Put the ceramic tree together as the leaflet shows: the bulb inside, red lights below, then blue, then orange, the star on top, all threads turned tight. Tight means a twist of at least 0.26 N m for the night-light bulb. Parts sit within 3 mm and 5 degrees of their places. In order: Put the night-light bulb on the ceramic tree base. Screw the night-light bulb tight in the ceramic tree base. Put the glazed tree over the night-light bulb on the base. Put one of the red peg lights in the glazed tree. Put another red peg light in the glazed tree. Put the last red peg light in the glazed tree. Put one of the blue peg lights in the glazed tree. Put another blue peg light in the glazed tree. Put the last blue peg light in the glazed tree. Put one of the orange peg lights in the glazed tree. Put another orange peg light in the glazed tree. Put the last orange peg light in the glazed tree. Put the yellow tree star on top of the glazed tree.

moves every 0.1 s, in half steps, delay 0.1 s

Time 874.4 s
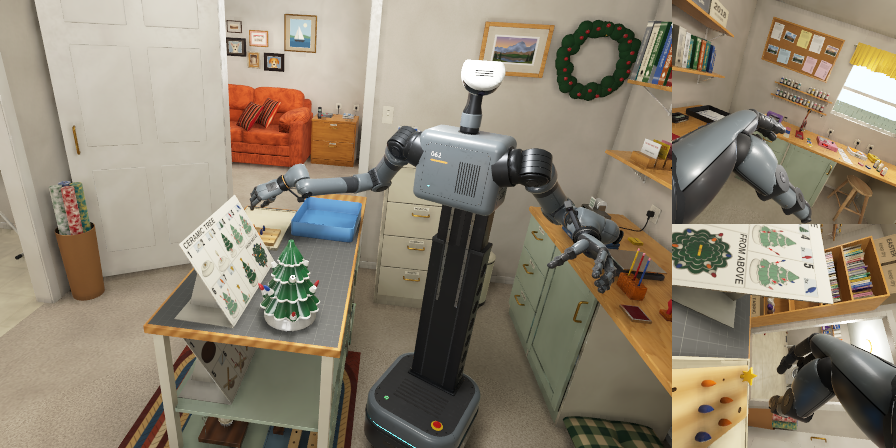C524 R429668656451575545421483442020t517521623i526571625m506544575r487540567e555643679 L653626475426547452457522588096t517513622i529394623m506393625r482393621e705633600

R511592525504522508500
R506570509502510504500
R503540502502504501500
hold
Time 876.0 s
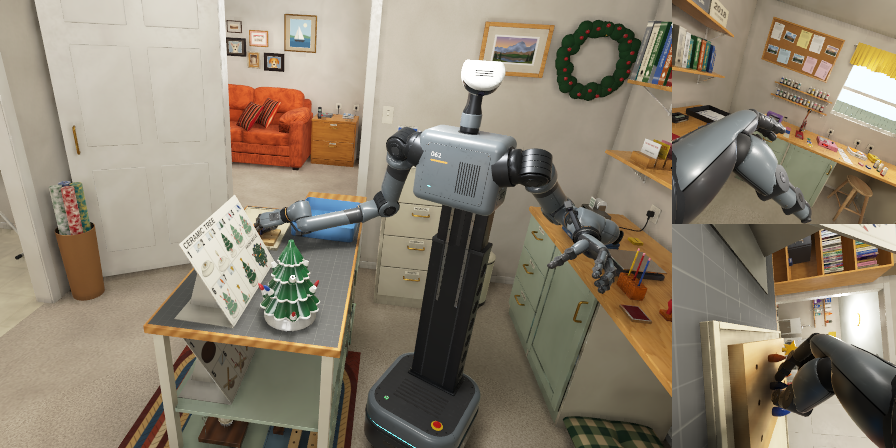C524 R431698663455570556412479457003t517531624i524557625m506544575r487540567e560658656 L653626475426547452457522588096t517513622i529394623m506393625r482393621e705633600

Rt501504499i500495498
Rt501507498i499493497m500500497r500500497
hold
Rt501507498i499491497m500500497r500500497
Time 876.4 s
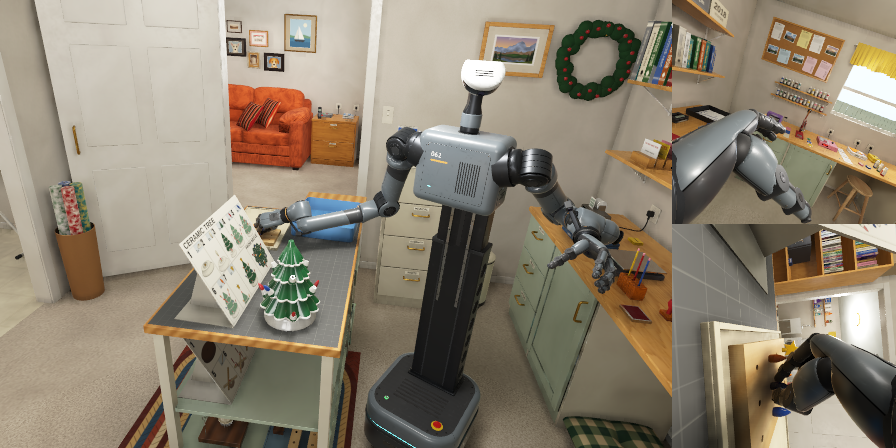C524 R431698663455570556412479457001t516532624i524556625m506544574r487540566e560658656 L653626475426547452457522588096t517513622i529394623m506393625r482393621e705633600

Rm500500497r500500497
Rm500500497r500500497
Rm500500497r500500497
R500494500
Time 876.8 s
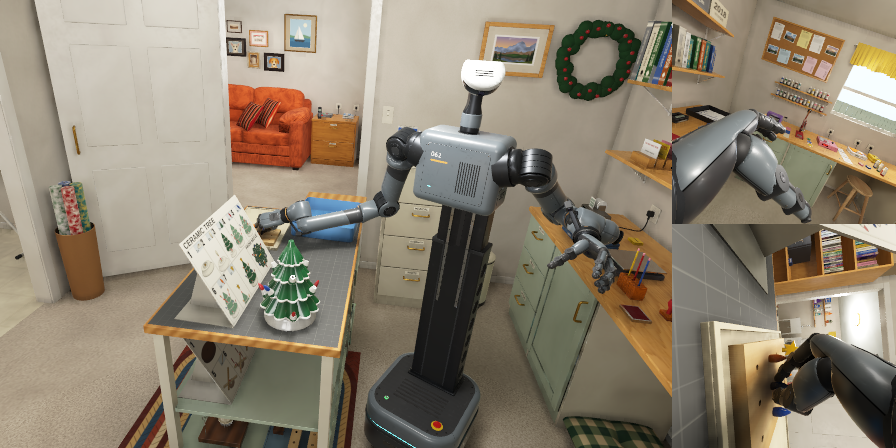C524 R431698663455570556412479457001t516532623i524555625m506544570r487540562e560658656 L653626475426547452457522588096t517513622i529394623m506393625r482393621e705633600

R500476500m500500497r500501498
R501454496499496502500
R511436474498482506500
R524430449497466510500m500501499r500501499
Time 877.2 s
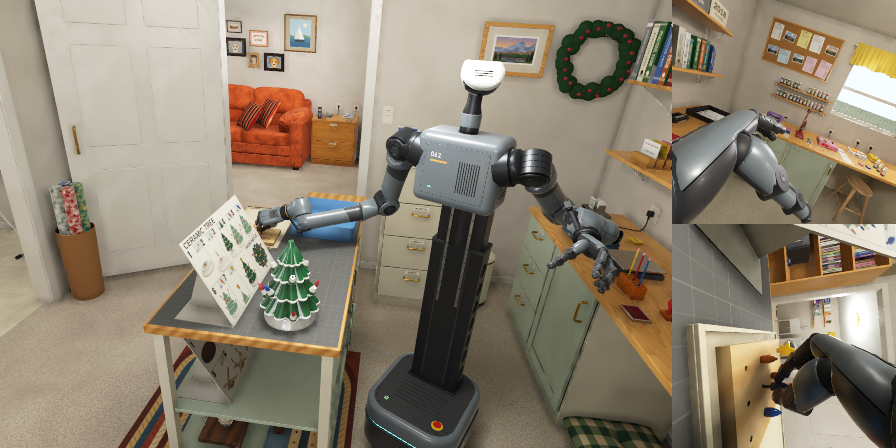C524 R431693662455570555413478456001t516532623i524555625m506544566r487541559e561656659 L653626475426547452457522588096t517513622i529394623m506393625r482393621e705633600

R536434425497452515500
R541440411494442518500
R543450405492438519500
R542456404492436519500
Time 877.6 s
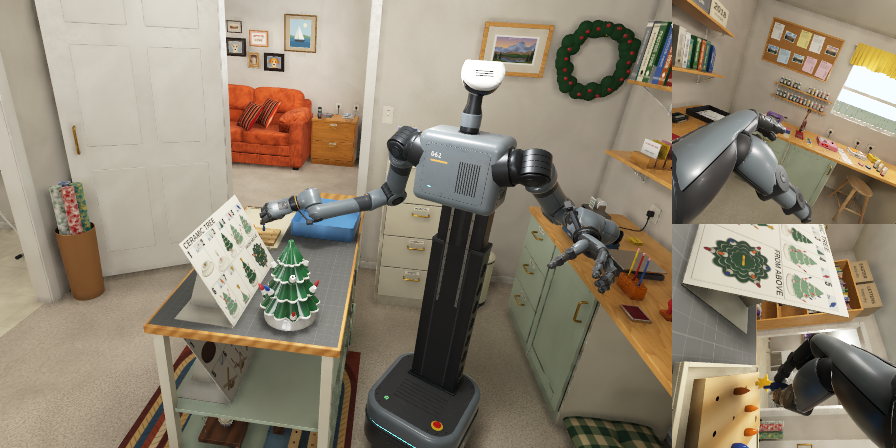C524 R437679647433565536434469432001t516532623i524555625m506545565r487542558e569649672 L653626475426547452457522588096t517513622i529394623m506393625r482393621e705633600

R543458403490436517500
R545460397488436516500
R542462393488436513500
R542466390489436512500
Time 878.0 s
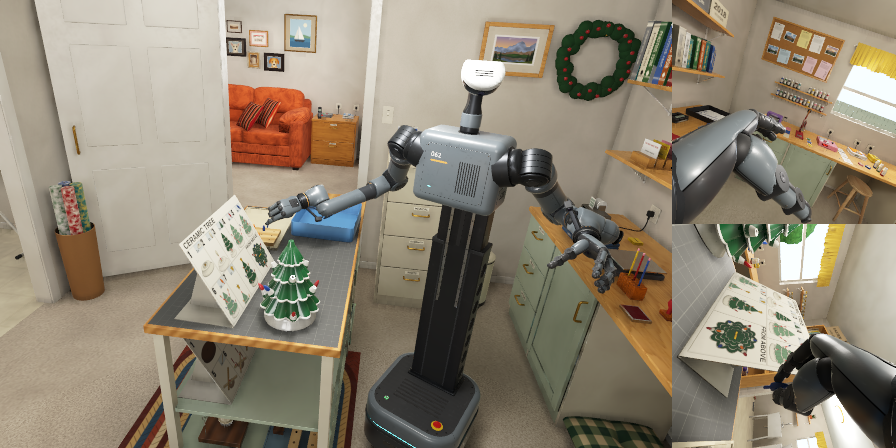C524 R446669625417556497475458413001t516532623i524555625m506545565r487542558e570638685 L653626475426547452457522588096t517513622i529394623m506393625r482393621e705633600

R543470388489438509500
R542476387487442508500
R541480384487446505500
R541484384486450502500
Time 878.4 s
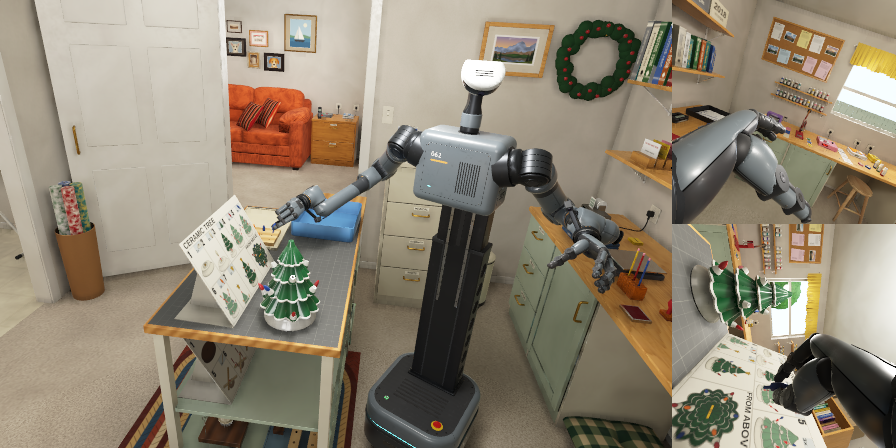C524 R456662600423547457517450415001t516532623i524555625m506545565r487542558e557630691 L653626475426547452457522588096t517513622i529394623m506393625r482393621e705633600

R541488384486454500500
R541492384485458497500
R538500389488462496500
R533512403491468496500t503507498
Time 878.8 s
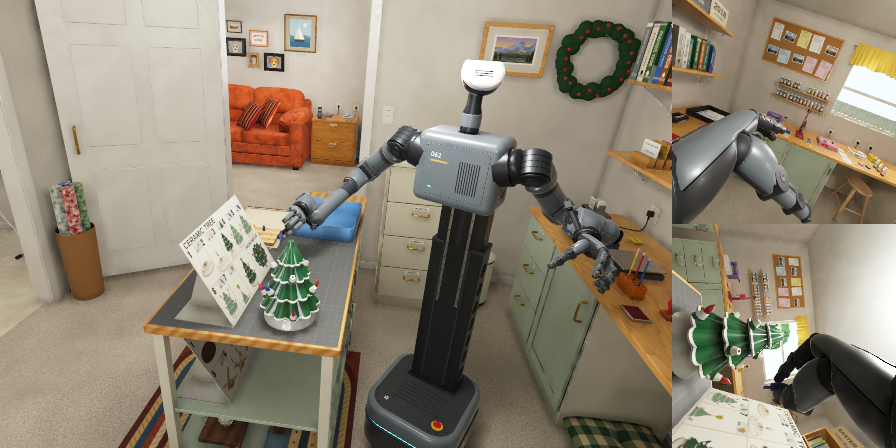C524 R465660574442541429544442431001t516532623i524555625m506545565r487542558e541631685 L653626475426547452457522588096t517513622i529394623m506393625r482393621e705633600

R523526430494480498500
R513532458497492498500
R506522482
hold
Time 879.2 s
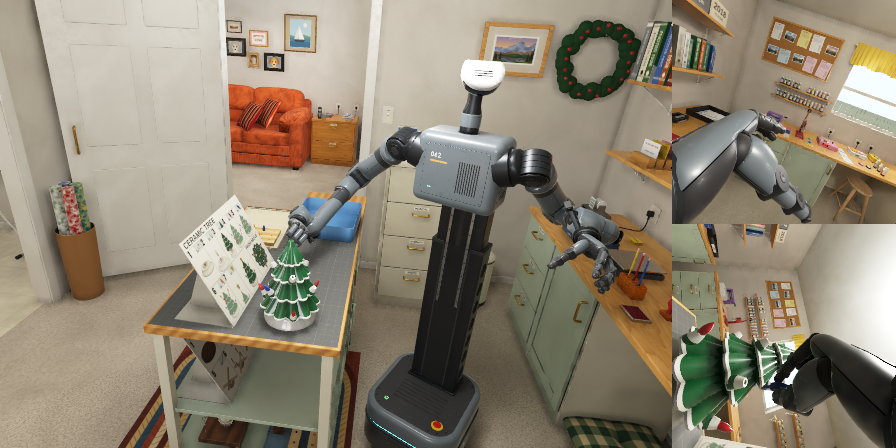C524 R471664558455538419553438441001t516532623i524555625m506545565r487542558e533636675 L653626475426547452457522588096t517513622i529394623m506393625r482393621e705633600

hold
R500500500
hold
R502504497498498499500
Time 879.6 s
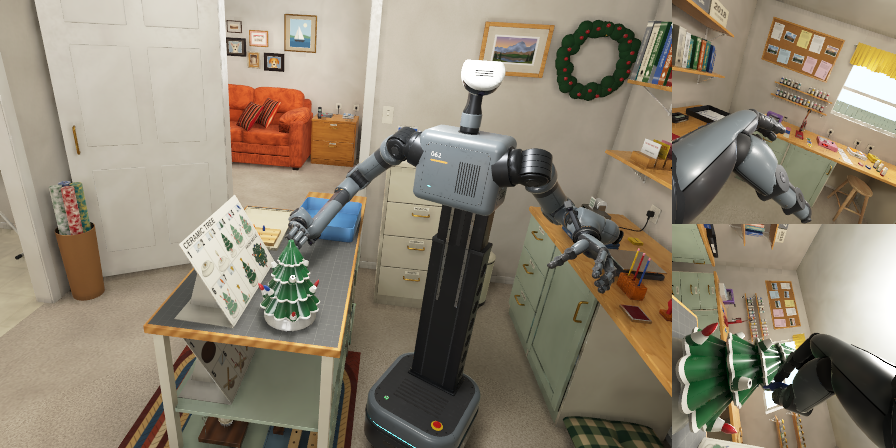C524 R471665557455538419552438441001t516532623i524555625m506545565r487542558e532637675 L653626475426547452457522588096t517513622i529394623m506393625r482393621e705633600

R502508497497498498500
R503510495496498495500
R503510495496498495500
R502508494495498497500
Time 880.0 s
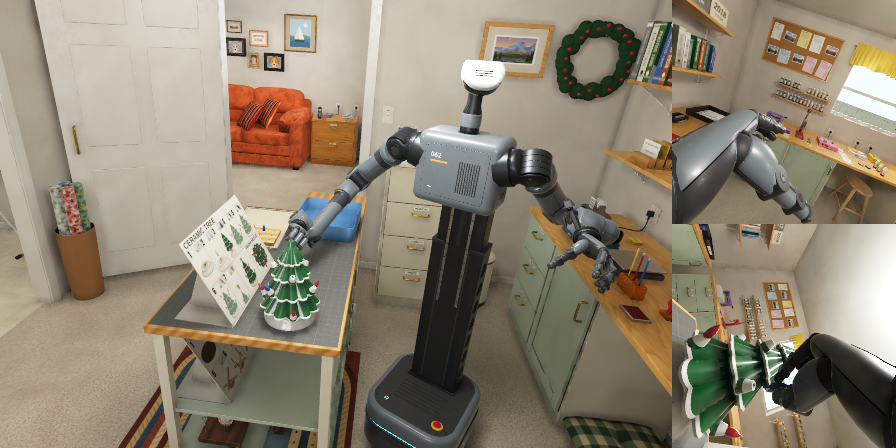C524 R472667556457537418552435444001t516532623i524555625m506545565r487542558e532638673 L653626475426547452457522588096t517513622i529394623m506393625r482393621e705633600

R502508494
R502510494
R502510494
R502510494
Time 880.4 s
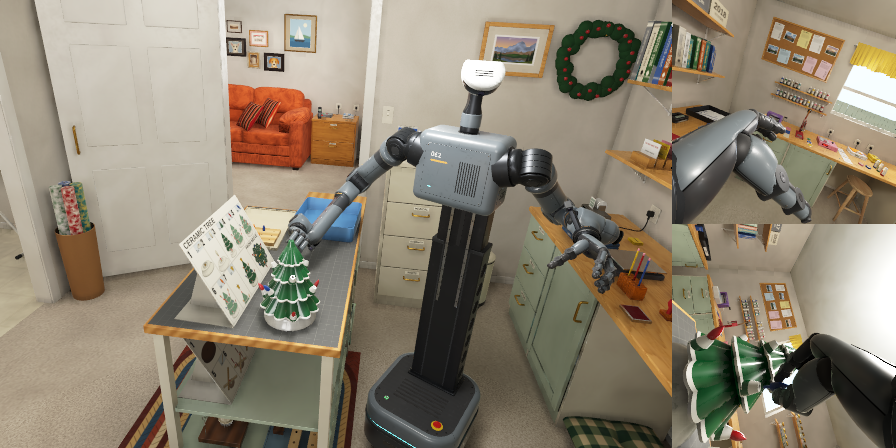C524 R472669555458536417551434445001t516532623i524555625m506545565r487542558e532639672 L653626475426547452457522588096t517513622i529394623m506393625r482393621e705633600

R502510494
R502510494
R502510494
R501510496
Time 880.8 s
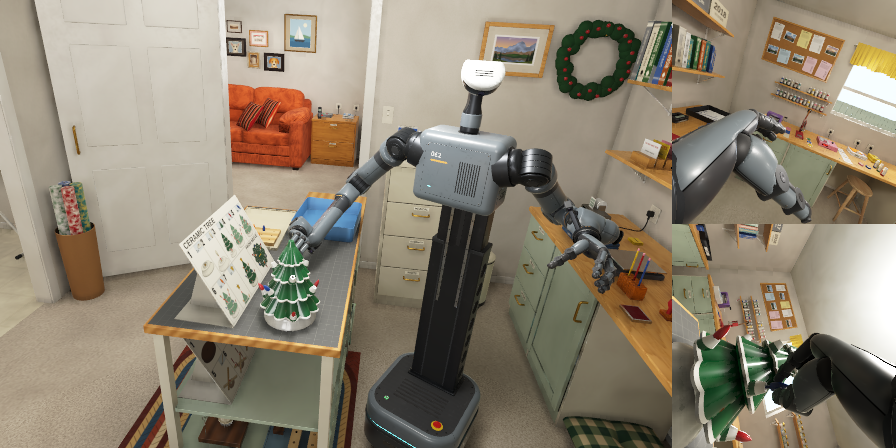C524 R472671554458536417551434445001t516532623i524555625m506545565r487542558e532641670 L653626475426547452457522588096t517513622i529394623m506393625r482393621e705633600

R501508496
hold
R501502498
hold
hold
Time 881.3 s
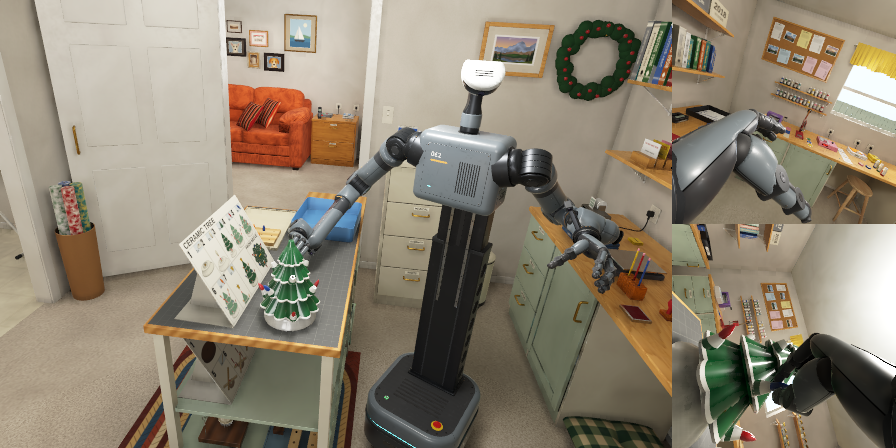C524 R473672553458536417551434445001t516532623i524555625m506545565r487542558e532641669 L653626475426547452457522588096t517513622i529394623m506393625r482393621e705633600

R500500500t502505499i500494498
R499498502t501501500i500498500
Rt500499500i500501500
Rt500499500i500501500
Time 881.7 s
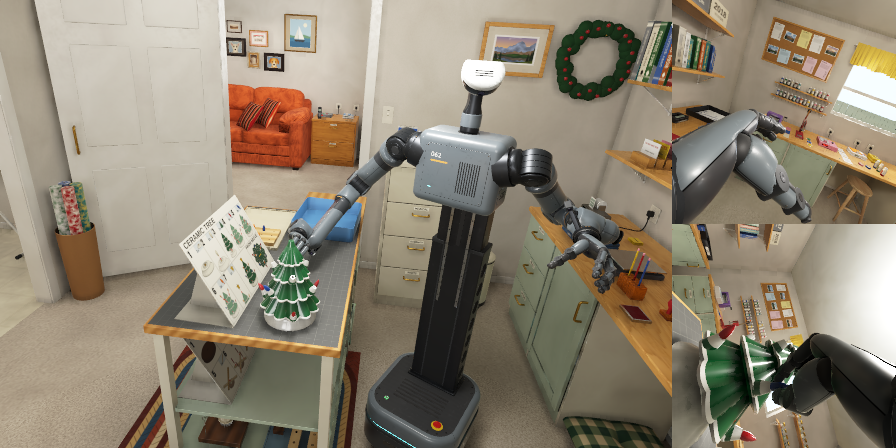C524 R473672553458536417551434445002t517532623i524555626m506545565r487542558e532641669 L653626475426547452457522588096t517513622i529394623m506393625r482393621e705633600

Rt500498500i500502500
Rt500498500i500502500
Rt500494500i501508500m500500502r500499502
R500496503t500489500i501514499m500499505r500499505
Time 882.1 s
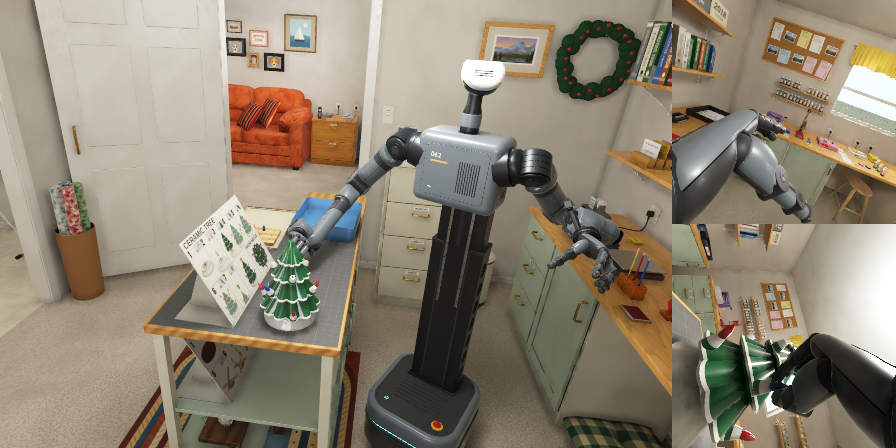C524 R473672553458536417551434445005t516529624i524557626m506545565r487542558e532641669 L653626475426547452457522588096t517513622i529394623m506393625r482393621e705633600

R497474518501502498500t500492500m500500506r500499506
R489452539502506497500t501497500m500500506r500499505
R482448570506522495500t500501500m500500504r500500504
R474452595509540491500t500501500m500499503r500500502
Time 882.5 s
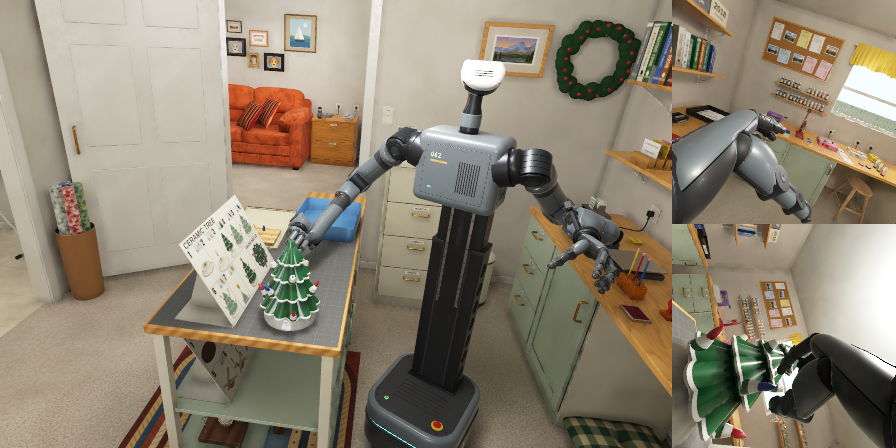C524 R471667557457538418549434443021t517520624i526571625m506544572r487540564e533638674 L653626475426547452457522588096t517513622i529394623m506393625r482393621e705633600

R468456613511552488500
R465464618514558488500m500500501r500500501
R462474618517562487500
R459482619515562486500
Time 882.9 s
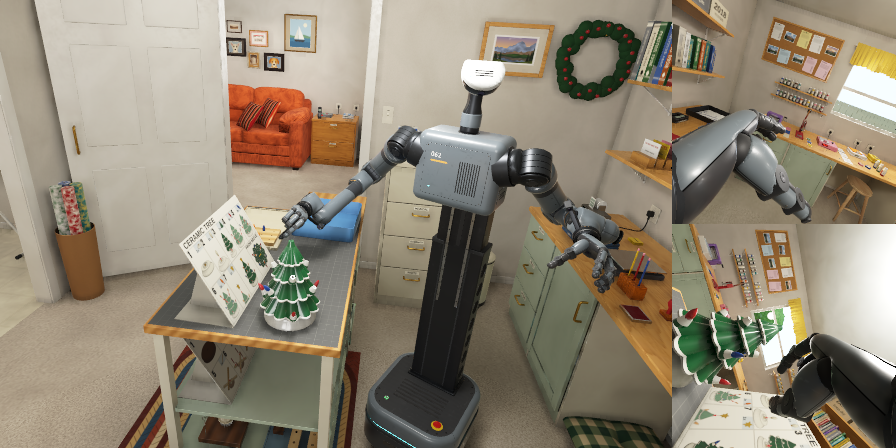C524 R464658581436549441521437425020t517521624i526571625m506544575r487540566e551633687 L653626475426546452457522588096t517513622i529394623m506393625r482393621e705633600

R457490622515564486500
R457500622515564486500
R457510619515564486500
R457518619517562487500
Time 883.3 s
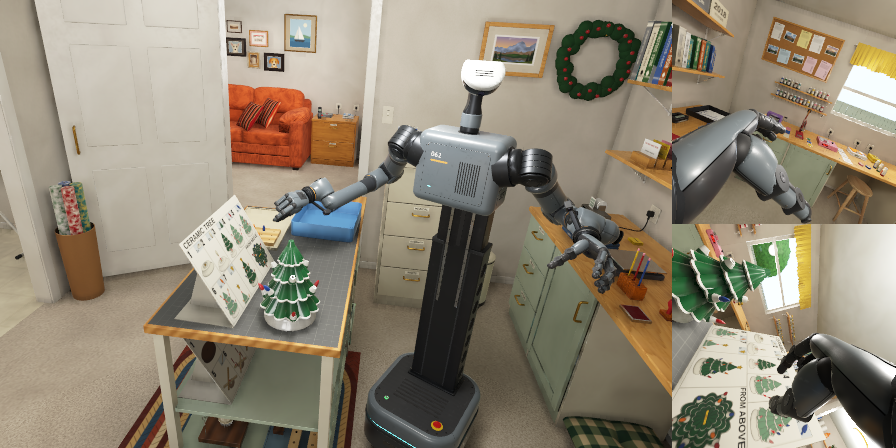C524 R455656608424561480478446419020t517521624i526571625m506544575r487540567e568634689 L653626475426547452457522588096t517513622i529394623m506393625r482393621e705633600

R455528618517562487500
R454536615515562486500
R454544612515560486500e486546451
R456552609515558486500e473542449
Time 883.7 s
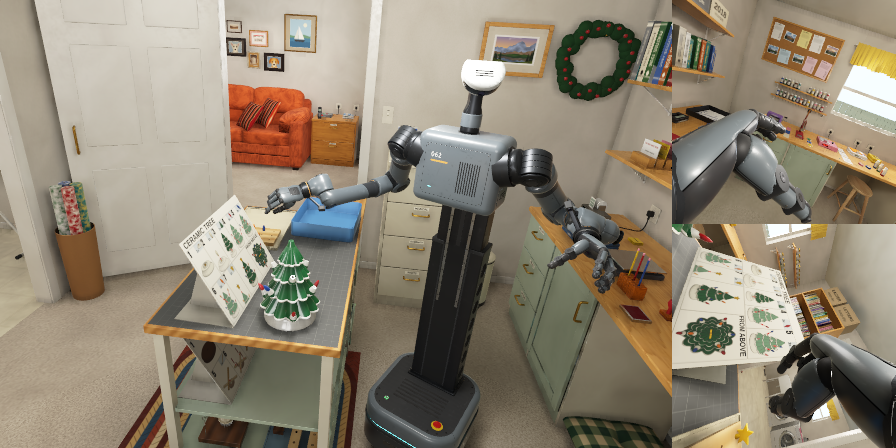C524 R446661635431569521439458433020t517521624i526571625m506544575r487540567e572642682 L653626475426547452457522588096t517513622i529394623m506393625r482393621e705633600

R456558609517558487500e462544443
R456564606515558486500e451542441
R460566594514552488500e445534443
R463568582513544489500e445526450
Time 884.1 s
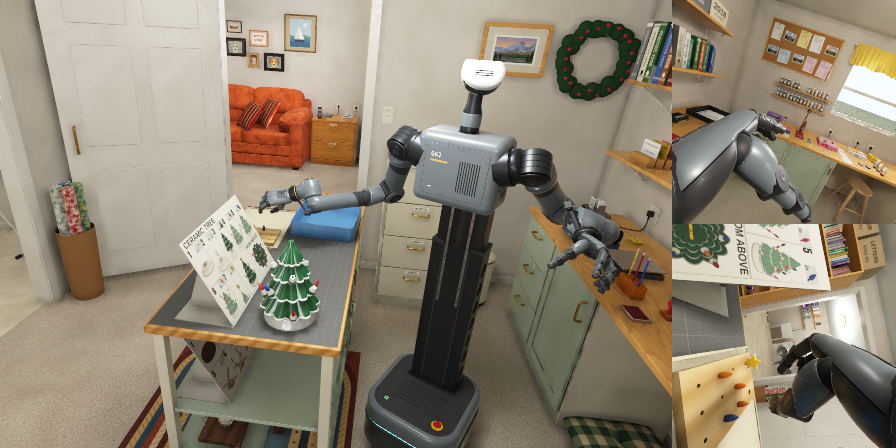C524 R437673659454571553412472461020t517521624i526571625m506544575r487540567e565650671 L653626475426547452457522588096t517513622i529394623m506393625r482393621e705633601

R477566550509528494500
R489558522505514496500
R498536503
hold
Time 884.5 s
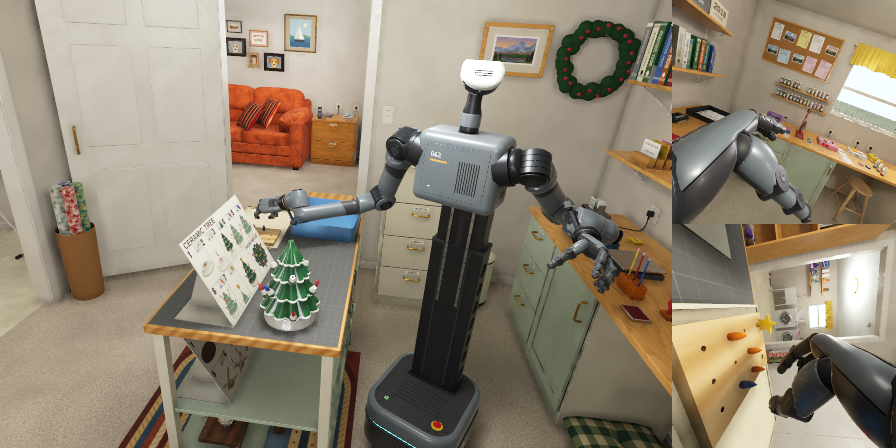C524 R432687672472570566404479481020t517521624i526571625m506544575r487540567e557654663 L653626475426547452457522588096t517513622i529394623m506393625r482393621e705633601

hold
R498502499
hold
R500504500t500503500i500498500
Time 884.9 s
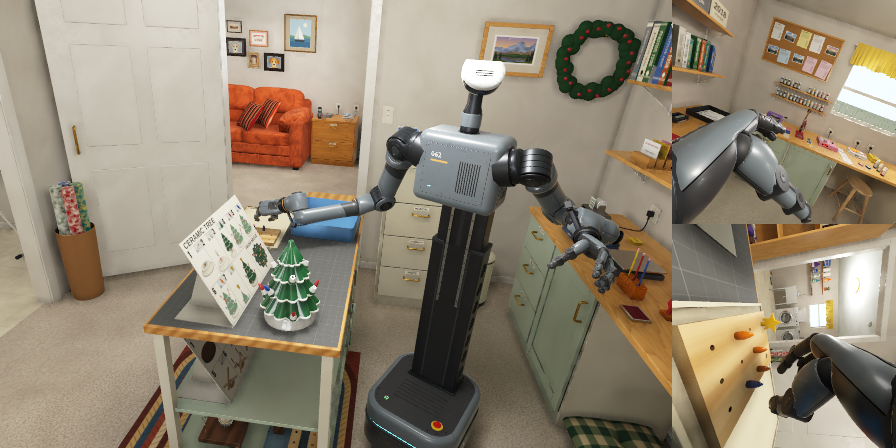C524 R432688672472570566404479481020t517521624i526571625m506544575r487540567e557654662 L653626475426547452457522588096t517513622i529394623m506393625r482393621e705633601

R499518502t500505500i499496500
R497532500t500505500
R497540500t500504500i499496500
R497538500t500504500i499496500
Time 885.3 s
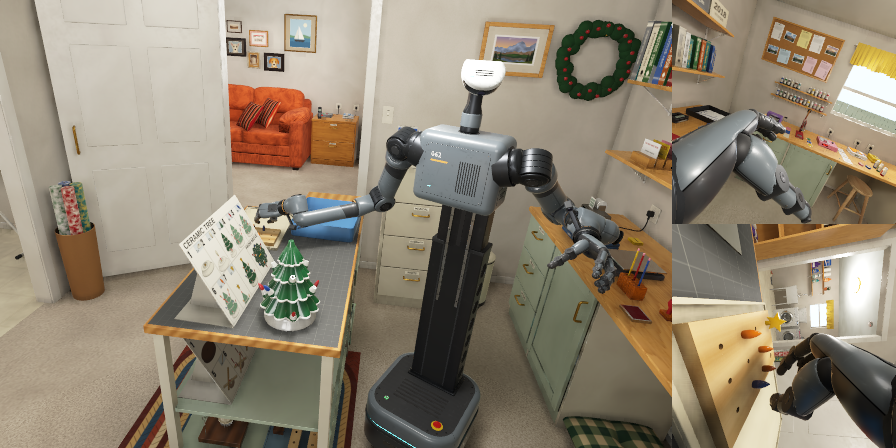C524 R432692673472570566404479481014t517526624i525568625m506544575r487540567e556655661 L653626475426547452457522588096t517513622i529394623m506393625r482393621e705633601

R500530500t500504500i500496500
R500518500t500504500i500495500
Rt500504500i500495500
Rt500504500i500495500
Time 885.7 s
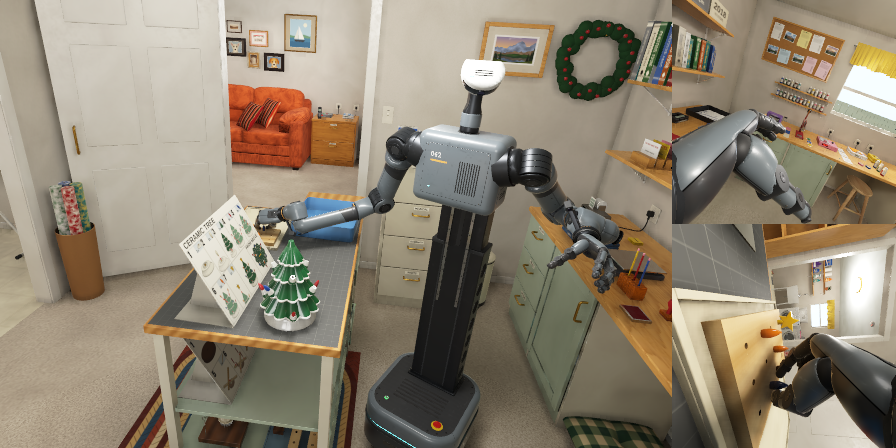C524 R432698673472570566404479481007t517530624i525563625m506544575r487540567e555655659 L653626475426547452457522588096t517513622i529394623m506393625r482393621e705633601

Rt500504500i500495500
Rt500504500i500495500
Rt500502499i500498499
Rt501506498i500494497m500500498r500500498
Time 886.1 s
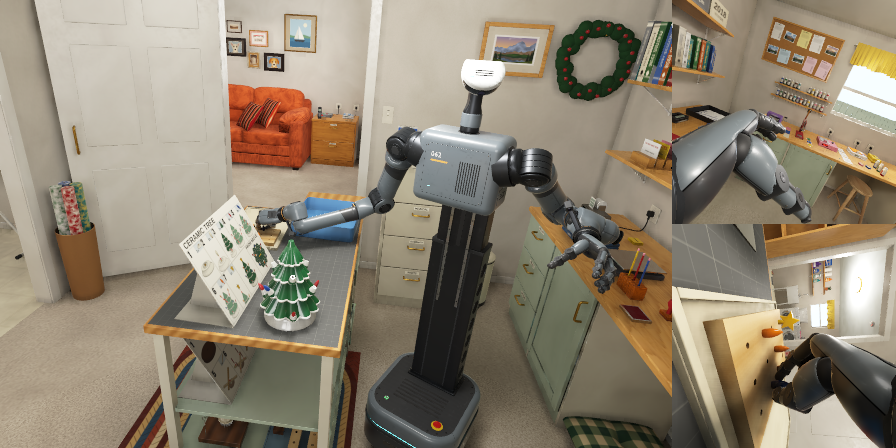C524 R432698673472570566404479481001t516533624i525558625m506544575r487540567e555655659 L653626475426547452457522588096t517513622i529394623m506393625r482393621e705633601

R500502500m500500497r500500497
Rt501507498i499494498m500500497r500500497
Rm500500497r500500497
Rm500500497r500500497
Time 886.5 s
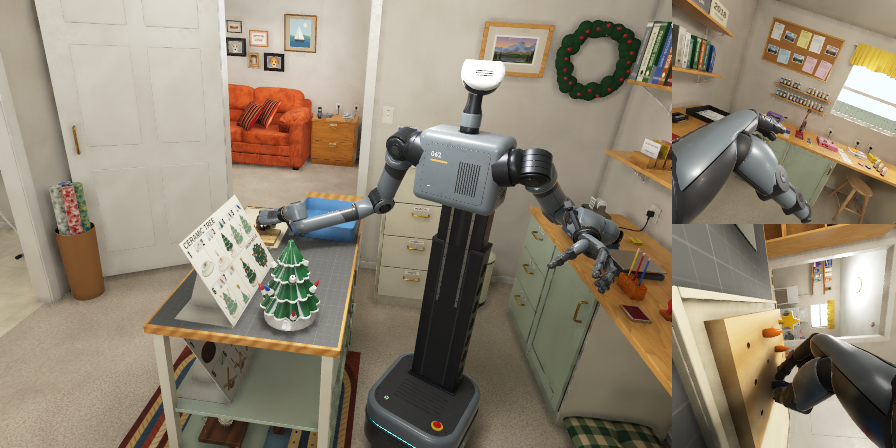C524 R432698673472570566404479481000t516534623i524557624m506544572r487541564e555655659 L653626475426547452457522588096t517513622i529394623m506393625r482393621e705633601

R500496500m500500497r500500497
R500476500
R502452497500498500500t502506498m500500497r500501497
R509424484503492502500
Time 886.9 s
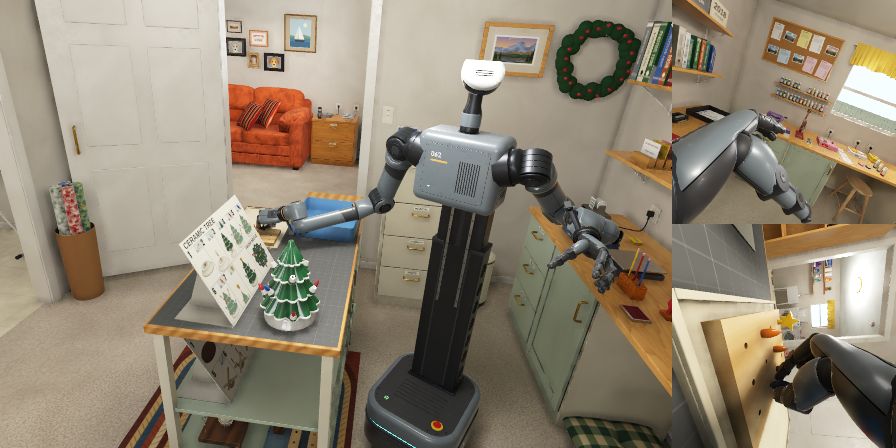C524 R432697673472570566404479481000t516535623i524558624m506544569r487541561e556655660 L653626475426547452457522588096t517513622i529394623m506393625r482393621e705633601

R517406470507484505500
R525392454509474504500m500501498r500501499e533476551
R532388442511468505500e533468560
R535388434513464507500e530462561
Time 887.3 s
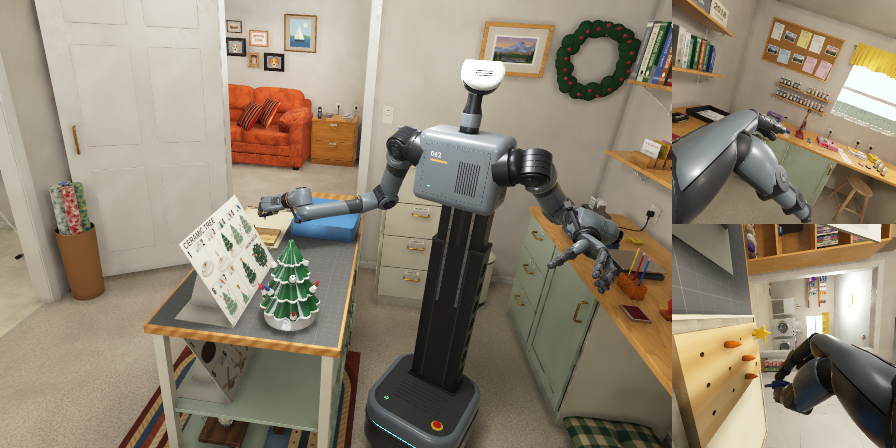C524 R435678667462566565408478469000t516534623i524557624m506544566r487542558e561652667 L653626475426547452457522588096t517513622i529394623m506393625r482393621e705633601

R535392431513462507500
R539402422513464507500
R544416411511466505500
R551434398511470505500
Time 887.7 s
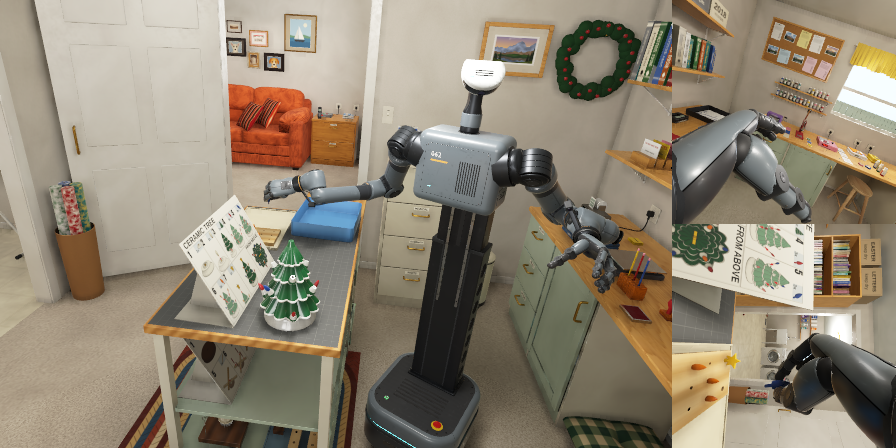C524 R442655651442558558421477444000t516534623i524557624m506545565r487542558e566644679 L653626475426547452457522588096t517513622i529394623m506393625r482393621e705633601

R555452389509474504500e496490509
R556470385508478503500e488502496
R558484382508482503500e482514484
R556490380505484503500
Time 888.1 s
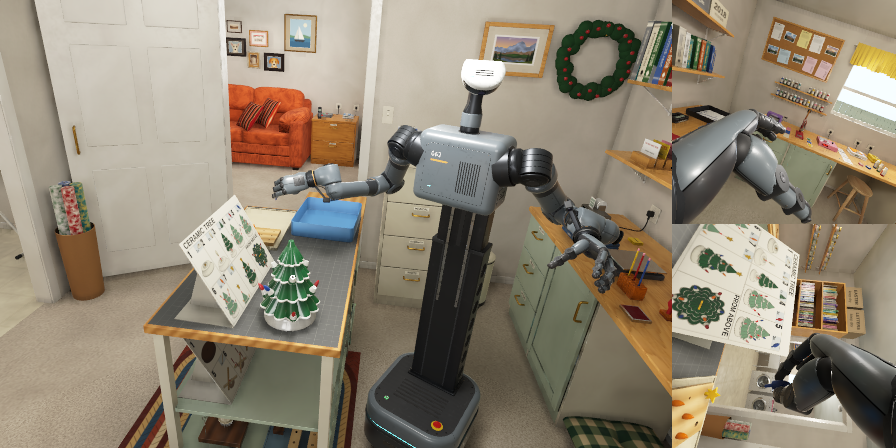C524 R454643628430552549434479427000t516534623i524557624m506545565r487542558e566642681 L653626475426547452457522588096t517513622i529394623m506393625r482393621e705633601

R559490377505482503500t503506499
R557490379506482502500
R559488380506482502500
R558490382505482503500e449528444
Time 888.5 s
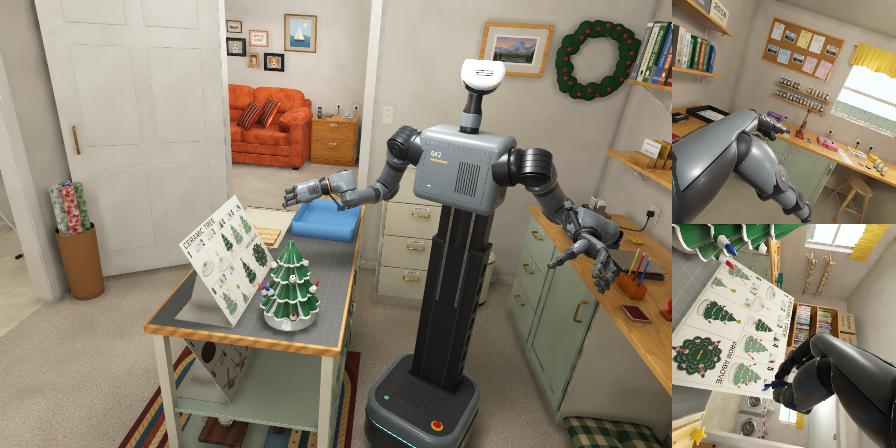C524 R466641602423548542445481419001t517534623i524558624m506545565r487542558e560648674 L653626475426547452457522588096t517513622i529394623m506393625r482393621e705633601

R557490379505482503500e449530434
R557490379506482502500e452530419
R556490380506482502500e460526412
R559494380506480502500e465522411
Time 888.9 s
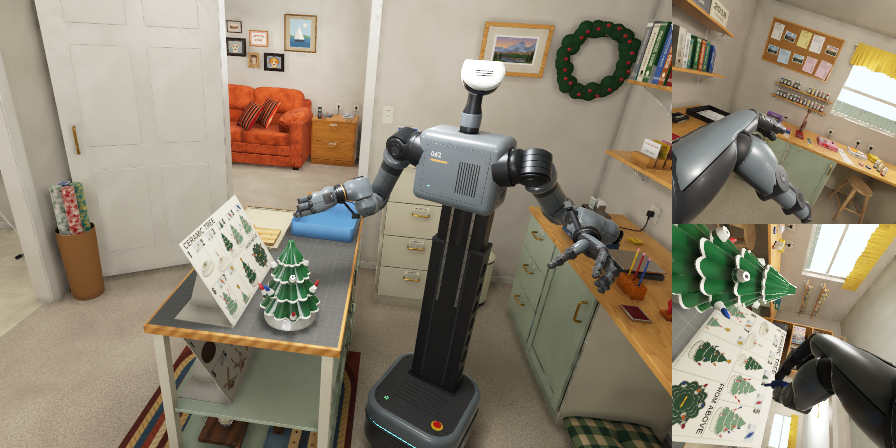C524 R478638576417544534456484412001t517534623i524558625m506545565r487542558e550654660 L653626475426547452457522588096t517513622i529394623m506393625r482393621e705633601

R559502380508478503500
R558518384509472504500
R556534388511464505500
R553556398513456507500
